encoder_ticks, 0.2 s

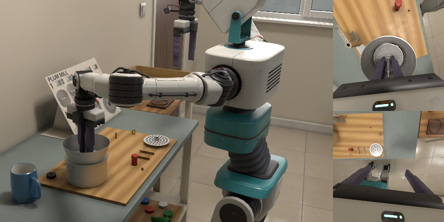R joints 134 38 -97 109 129 -98 72, 345 -140 356, 0 0 -100, 0 -100 0, 128. L joints 110 66 -118 102 -84 79 -62, 442 372 110, 0 0 -100, -100 9 0, 21. Torso joints 380. Base. Camera -384 1357 738, 44 -83 -34, -87 -49 5
3568,2479,945,3286,3516,933,2862,128,3299,2803,706,3211,1092,2949,1345,21,380,0,0,2048

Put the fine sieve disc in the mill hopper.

3568,2479,945,3286,3516,933,2863,128,3289,2802,694,3212,1084,2927,1346,0,380,0,0,2048
